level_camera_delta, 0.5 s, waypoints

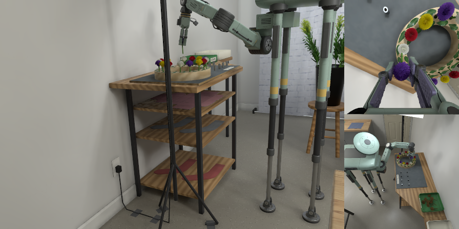R 58 73 1877, -18 98 -2, 13 0 -99, 33. Base. Camera 1130, -2 28 96, 100 6 0

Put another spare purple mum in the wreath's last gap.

R451500494500485503498
